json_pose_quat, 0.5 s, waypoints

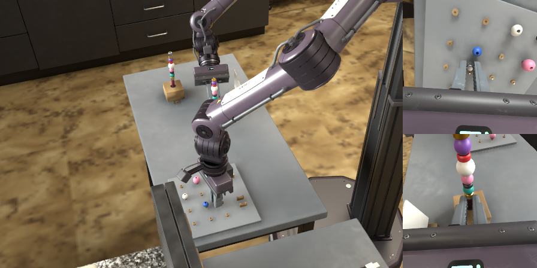R 457 -30 58, -9 86 -50, 99 10 0, 9. L 463 347 31, 0 0 -100, 43 -90 0, 11. Base. Camera 450 1227 1067, 3 -74 -67, -100 0 -5
{"right": {"position": [0.457, -0.030, 0.058], "rotation": [0.371, -0.580, -0.643, -0.335], "gripper": 0.009}, "left": {"position": [0.463, 0.347, 0.031], "rotation": [0.002, -0.975, -0.222, 0.000], "gripper": 0.011}, "base": [0.000, 0.000, 0.000]}

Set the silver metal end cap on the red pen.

{"right": {"rotation": [0.371, -0.579, -0.643, -0.336], "gripper": 0.000}, "left": {"position": [0.460, 0.179, 0.132], "rotation": [0.000, -1.000, -0.025, 0.001], "gripper": 0.000}}
